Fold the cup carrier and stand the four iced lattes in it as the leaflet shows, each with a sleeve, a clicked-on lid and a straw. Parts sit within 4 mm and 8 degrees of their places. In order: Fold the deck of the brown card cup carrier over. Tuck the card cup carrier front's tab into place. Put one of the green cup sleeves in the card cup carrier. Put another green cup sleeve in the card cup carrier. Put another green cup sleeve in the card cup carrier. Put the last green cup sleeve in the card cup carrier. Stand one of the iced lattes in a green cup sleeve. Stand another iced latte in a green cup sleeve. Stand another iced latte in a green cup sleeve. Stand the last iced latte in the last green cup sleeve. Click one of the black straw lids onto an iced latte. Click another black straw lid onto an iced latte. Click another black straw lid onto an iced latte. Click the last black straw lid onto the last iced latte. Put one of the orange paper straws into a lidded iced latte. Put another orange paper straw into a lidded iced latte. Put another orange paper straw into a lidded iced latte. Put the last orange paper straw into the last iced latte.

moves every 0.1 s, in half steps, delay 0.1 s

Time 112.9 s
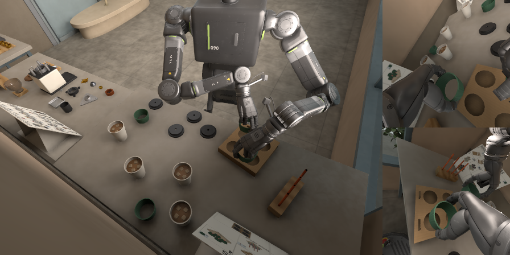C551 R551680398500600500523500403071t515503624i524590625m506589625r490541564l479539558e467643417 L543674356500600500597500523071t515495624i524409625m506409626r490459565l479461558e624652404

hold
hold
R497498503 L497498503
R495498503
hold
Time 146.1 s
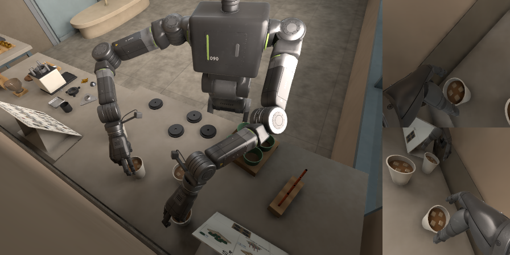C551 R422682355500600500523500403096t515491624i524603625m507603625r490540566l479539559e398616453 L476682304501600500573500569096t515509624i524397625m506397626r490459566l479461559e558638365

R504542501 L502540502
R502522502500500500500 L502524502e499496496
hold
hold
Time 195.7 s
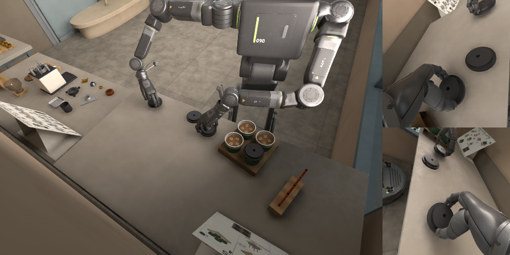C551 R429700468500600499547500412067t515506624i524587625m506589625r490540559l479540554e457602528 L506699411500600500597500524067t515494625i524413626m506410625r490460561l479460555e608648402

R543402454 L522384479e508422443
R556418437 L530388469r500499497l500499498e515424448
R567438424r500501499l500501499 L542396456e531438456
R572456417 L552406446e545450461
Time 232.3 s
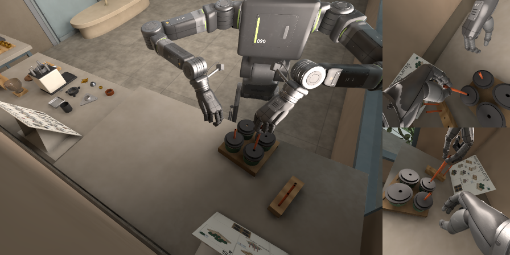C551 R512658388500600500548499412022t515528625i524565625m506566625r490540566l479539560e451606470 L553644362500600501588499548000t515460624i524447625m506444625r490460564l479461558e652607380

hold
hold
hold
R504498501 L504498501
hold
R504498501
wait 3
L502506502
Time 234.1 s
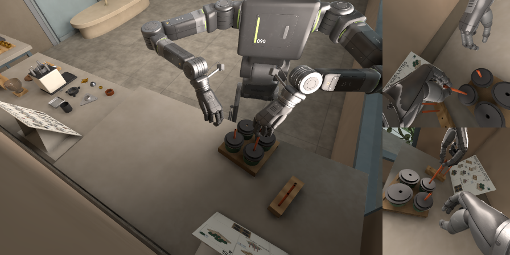C551 R512658388500600500548499412022t515528625i524565625m506566625r490540566l479539560e451606470 L553649363501600501588499548000t515460624i524447625m506444625r490460564l479461558e653610380

L502498502
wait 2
L502514510494500501500
L504532518490500502500e509512504
L503558516490500502500
L504574507
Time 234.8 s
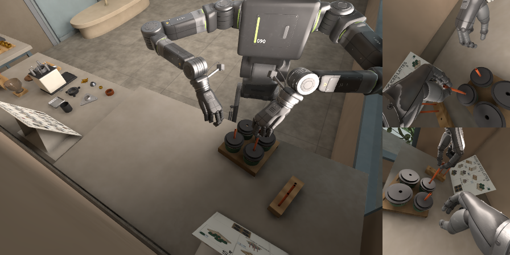C551 R512658388500600500548499412022t515528625i524565625m506566625r490540566l479539560e451606470 L553653364500600496588502548000t515460624i524447625m506444625r490460564l479461558e653612381

L505582503
L502574502
R502498502 L502558502
L502540502
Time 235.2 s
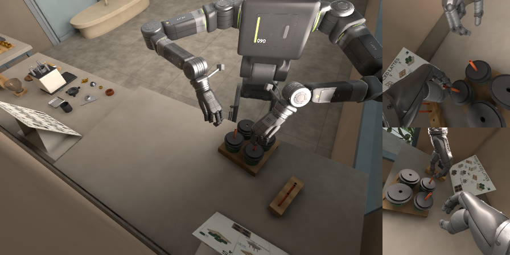C551 R512658388500600500548499412022t515528625i524565625m506566625r490540566l479539560e451606470 L553669365500600495588503548000t515460624i524447625m506444625r490460564l479461558e654619382

L502518502t500502500i500498500m500498500
Lt500507501i501492501m500494501r500500501l500500501
Lt500511500i500489500m500491500r500500502
Li499490500m500492500l500500502
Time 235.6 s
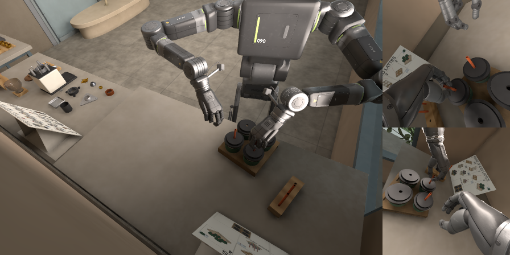C551 R512658388500600499548499412022t515528625i524565625m506566625r490540566l479539560e451606470 L553672365499600495588503548007t515464625i525442625m506441625r490460565l478461558e654622383

hold
hold
hold
L502494502
L502472502
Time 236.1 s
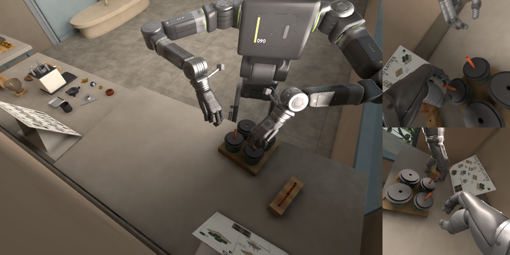C551 R512658388500600500548499412022t515528625i524565625m506566625r490540566l479539560e451606470 L553672365499600495588503548021t515471624i523435625m506434625r490460566l478461560e654622383

L502448500t500503500i500498500m500498500e498466490
L506440489500496500500e500462490
L510450473500492500500
L519468445502484500500
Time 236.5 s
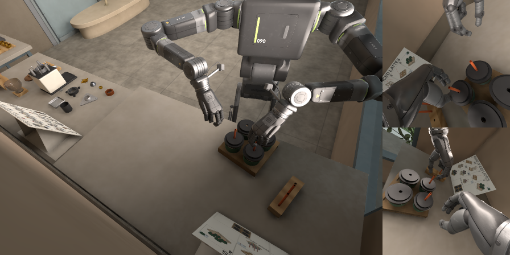C551 R512658388500600500548499412022t515528625i524565625m506566625r490540566l479539560e451606470 L553665364499600495588503548025t515473624i523433625m506433625r490460566l478461560e654617382

L526478414502476500500
L534488392502470500500
L536492386502466502500
L535496382502462502500
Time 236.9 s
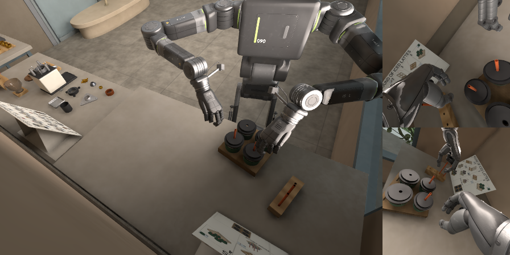C551 R512658388500600499548499412022t515528625i524565625m506566625r490540566l479539560e451606470 L558661349501600497580502560026t515474624i523433625m506433625r490460566l478461560e654615381

L536498384502462502500e476490493
L534498386502466500500
L534498394502470500500
L526500414500476500500
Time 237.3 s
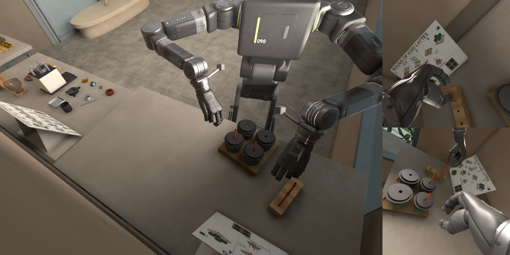C551 R512658388500600500548499412022t515528625i524565625m506566625r490540566l479539560e451606470 L564660326501600499563500578026t515474624i523433625m506433625r490460566l478461560e650613380

L519500438498482502500
L511500467
hold
hold
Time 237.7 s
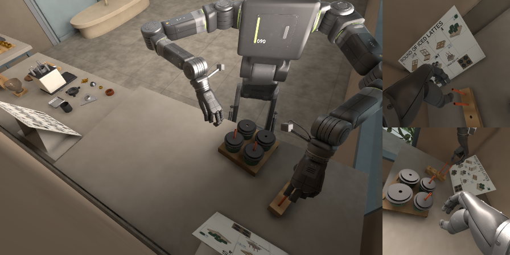C551 R512658388500600500548499412022t515528625i524565625m506566625r490540566l479539560e451606470 L568661312500600500552500585026t515474624i523433625m506433625r490460566l478461560e645613380

hold
hold
L500514502
L500532502
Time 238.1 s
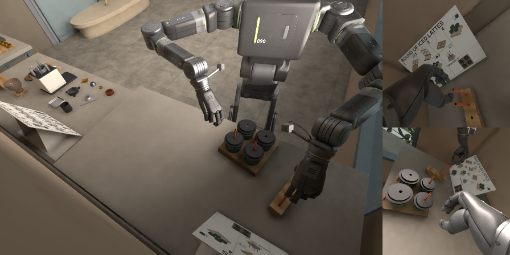C551 R512658388500600499548499412022t515528625i524565625m506566625r490540566l479539560e451606470 L568661312500600500552500585026t515474624i523433625m506433625r490460566l478461560e645613380

L500546502502500498500
L500546502
L502540502
L502528502
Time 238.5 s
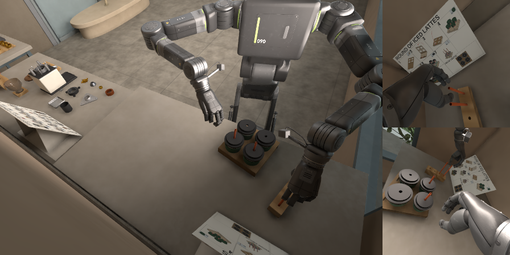C551 R512658388500600500548499412022t515528625i524565625m506566625r490540566l479539560e451606470 L568668312501600500552499585026t515474624i523433625m506433625r490460566l478461560e644617380

L502514502
hold
hold
Lt500498500i500502500m500502500
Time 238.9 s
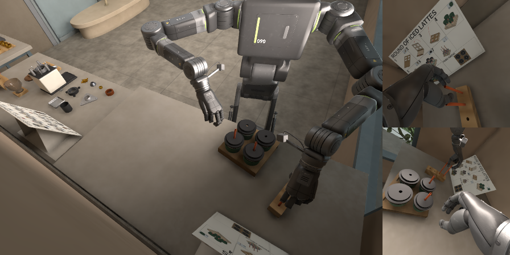C551 R512658388500600500548499412022t515528625i524565625m506566625r490540566l479539560e451606470 L568673312501600500552499585026t515474624i523433625m506433625r490460566l478461560e643619381

Lt500495500i500504500m500504500
Lm500504500
Lt500496500i500504500m500504500
Lt500497500i500504500m500504500
Lt500497500i500504500m500504500
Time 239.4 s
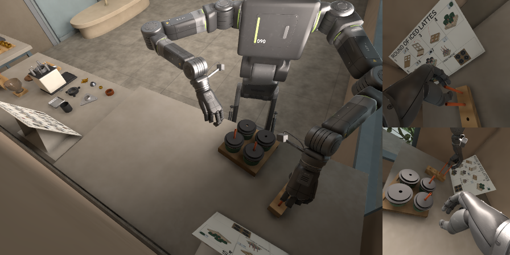C551 R512658388500600500548499412022t515528625i524565625m506566625r490540566l479539560e451606470 L568672312501600500552499585017t515469624i523437625m506437625r490460566l478461560e643619381

Lt500497500i500504500m500505500
Lt500497500i500504500m500505500
Lt500497500i500504500m500505500
Lt499497500i500505500m500505500
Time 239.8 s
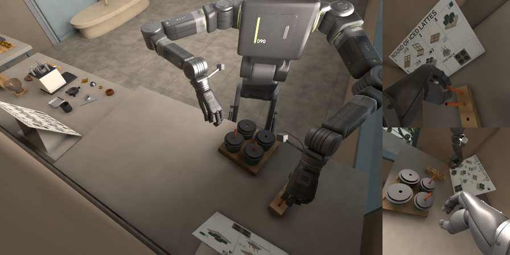C551 R512658388500600500548499412022t515528625i524565625m506566625r490540566l479539560e451606470 L568672312501600500552499585008t516466624i523442625m506443625r490460566l478461560e643619381

Lt499496500i500505500m500505500
Li500505500m500504500
Li500504500
Lt500499499i500500499m500500499r500500499l501500499
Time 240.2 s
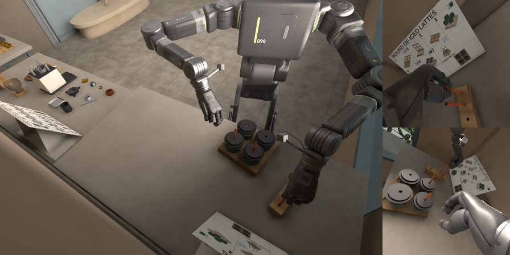C551 R512658388500600500548499412022t515528625i524565625m506566625r490540566l479539560e451606470 L568672312501600500552499585001t515463624i524447626m506448626r490460566l478461560e643619381

L502494502
L502474502r500500498e503482497
L502446502t501499500l500500499
L501416504i500501500m500501500
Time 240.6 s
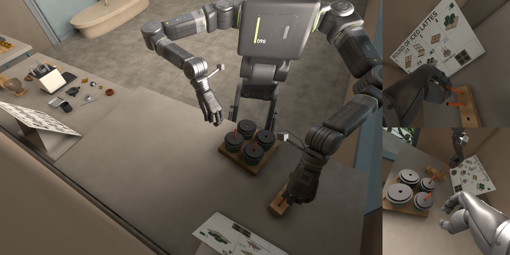C551 R512658388500600500548499412022t515528625i524565625m506566625r490540566l479539560e451606470 L568670312501600500552500585001t515463624i524446625m506447625r490460565l479461559e643618380

L503402512500498500500t500499500
L502406538500496500500
L502422567500492500500
L502442594500490500500e542474503
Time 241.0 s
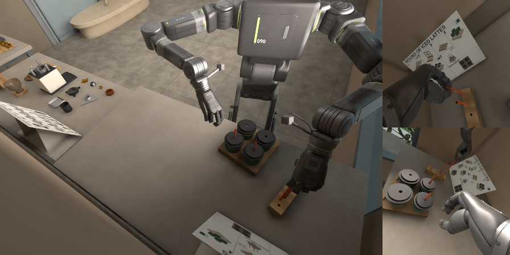C551 R512658388500600500548499412022t515528625i524565625m506566625r490540566l479539560e451606470 L568653316501600500551500586001t515463624i524447625m506447625r490460564l478461558e646610379

L504458610500488500500e542478505
L503472618502488500500e536488506
L504484620502486500500e526492505
L502488620502486500500
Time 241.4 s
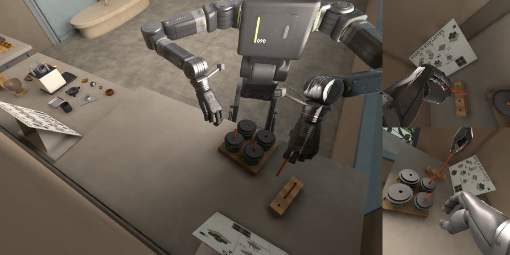C551 R512658388500600500548499412022t515528625i524565625m506566625r490540566l479539560e451606470 L568645337501600499544500590001t515463624i524447625m506447625r490460564l478461558e655606380

L502492622502486500500
L502494622502488500500
L502498622502488500500
L501500618502488500500e476500495
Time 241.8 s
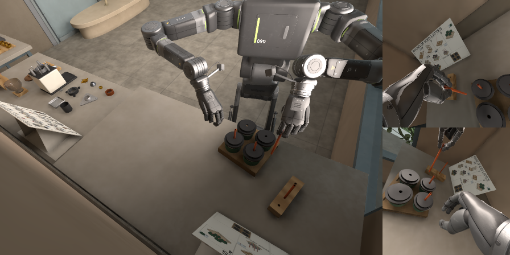C551 R512658388500600500548499412022t515528625i524565625m506566625r490540566l479539560e451606470 L569644360500600500535500594001t515463624i524447625m506447625r490460564l478461558e657606381

L501500608502490500500e470500494
L501500590502492500500e470500494
L502500565e474500495
L502500536
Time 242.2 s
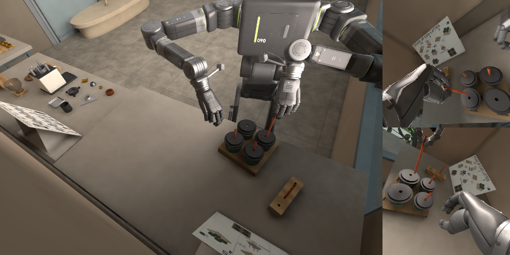C551 R512658388500600500548499412022t515528625i524565625m506566625r490540566l479539560e451605470 L569644379500600500529500596001t515463624i524447625m506447625r490460564l478461558e652606380

hold
L503498503500500500500
hold
L502498502
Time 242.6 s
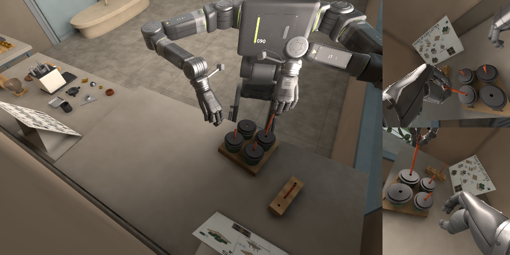C551 R512658388500600499548499412022t515528625i524565625m506566625r490540566l479539560e451606470 L569644382500600500529500596001t515463624i524447625m506447625r490460564l478461558e650606379

hold
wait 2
L504506499
L505514497
L507518496
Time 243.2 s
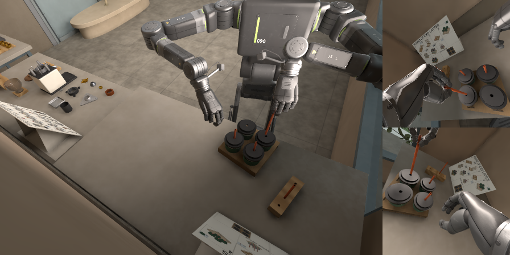C551 R512658388500600499548499412022t515528625i524565625m506566625r490540566l479539560e451606470 L569645382500600500529500596001t515463624i524447625m506447625r490460564l478461558e650606379

L506516499
L504516501
L502514502
L502510502
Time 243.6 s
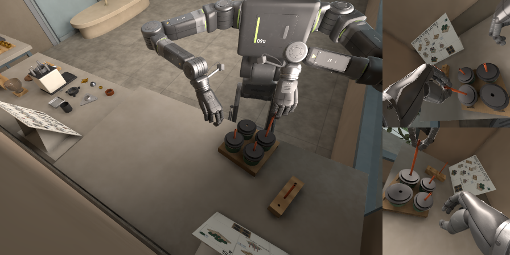C551 R512658388500600500548499412022t515528625i524565625m506566625r490540566l479539560e451606470 L569648381500600500529500596001t515463624i524447625m506447625r490460564l478461558e651608380

L502502502
hold
hold
L500516502500500498500
L498538502497500497500
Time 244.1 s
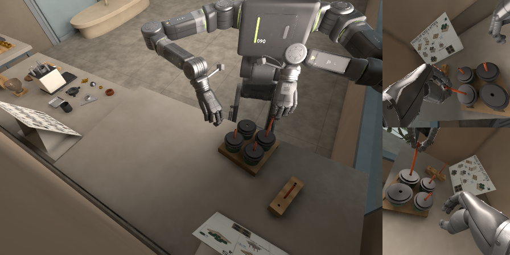C551 R512658388500600500548499412022t515528625i524565625m506566625r490540566l479539560e451606470 L569649381500600500529500596001t515463624i524447625m506447625r490460564l478461558e651609380

L499564504
L501576504
L501578504500500500500e502538508
L502570502e502532508
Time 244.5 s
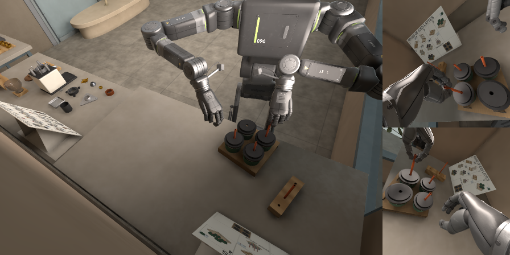C551 R512658388500600500548499412022t515528625i524565625m506566625r490540566l479539560e451606470 L569662382502600499529500596001t515463624i524447625m506447625r490460564l478461558e650615381

L502552502e501522506
L502536502t500499500
L502518502t500499500
L502506502t500501500i500499500m500499500
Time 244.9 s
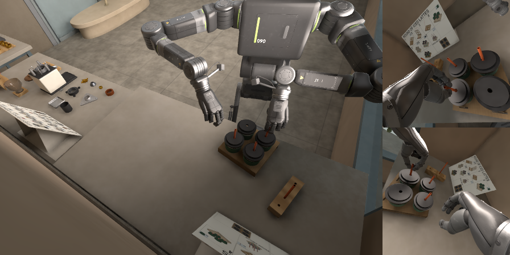C551 R512658388500600500548499412022t515528625i524565625m506566625r490540566l479539560e451606470 L569672382502600499529500596001t515463624i524447625m506447625r490460564l478461558e651620382

Lt500502500i500498500m500498500
Lt500503500i500497500m500497500
Lt500503500i500497500m500497500
Lt500506500i500492500m500491500r500500501
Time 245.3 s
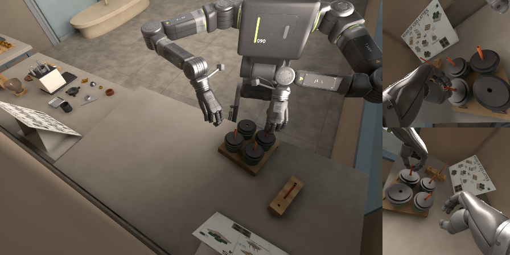C551 R512658388500600500548499412022t515528625i524565625m506566625r490540566l479539560e451606470 L569672382502600499529500596005t515465624i524445625m506445625r490460564l478461558e651621382

Lt500507500i500491500m500490500l500500501
Lt500505500
Lr500500501
L502494502
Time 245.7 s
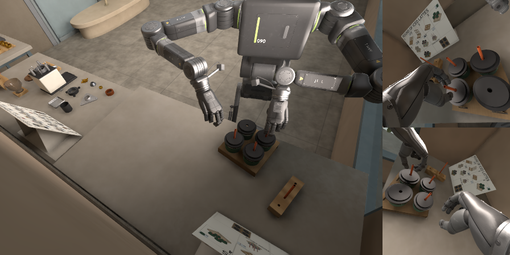C551 R512658388500600500548499412022t515528625i524565625m506566625r490540566l479539560e451606470 L569672382502600499529500596021t515471624i524436625m506435625r490460565l478461559e651620382

L502472502
L502450500t500502500i500497500m500498500
L502444491500498500500
L505454478
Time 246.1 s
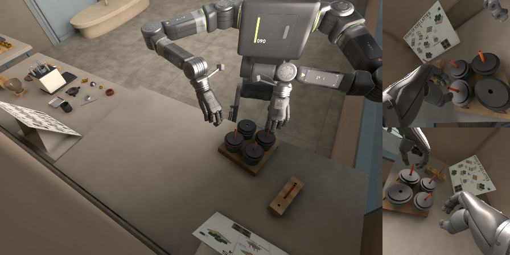C551 R512658388500600500548499412022t515528625i524565625m506566625r490540566l479539560e451606470 L569667381502600499529500596023t515472624i524434625m506434625r490460566l478461559e651618382

L507468449500494500500
L511478420500490500500e520478500
L514486397500486502500e523482501
L516490388500486502500e515484501
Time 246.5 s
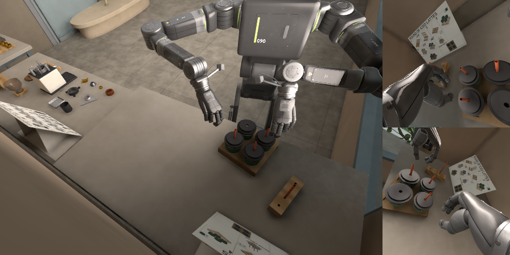C551 R512658388500600499548499412022t515528625i524565625m506566625r490540566l479539560e451606470 L570661370503600500524500597025t515473624i524432625m506433625r490460566l478461559e653614381

L515494384500486502500e508490500
L515496382498484502500e498494498
L515498382498484502500e493494497
L513498382498484502500e483496496
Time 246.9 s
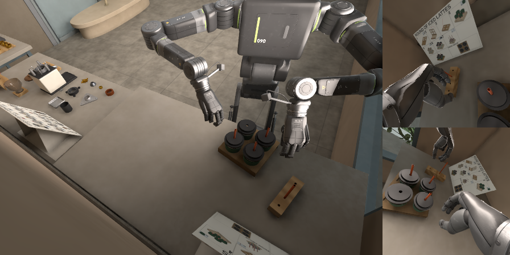C551 R512658388500600500548499412022t515528625i524565625m506566625r490540566l479539560e451606470 L572660347502600500514499599026t515473624i524432625m506433625r490460566l478461559e655612381

L514498386498486502500e474492493
L514500395498488502500
L510500416498490500500
L508500441
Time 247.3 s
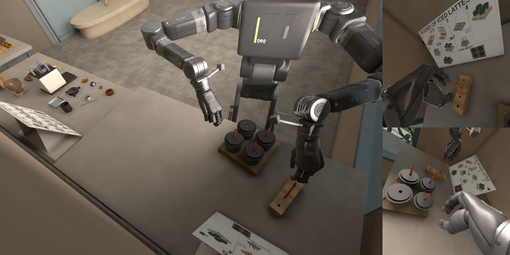C551 R512658388500600499548499412022t515528625i524565625m506566625r490540566l479539560e451606470 L575660325500600501505499600026t515473624i524432625m506433625r490460566l478461559e651610380

L504500471498496500500
hold
hold
hold
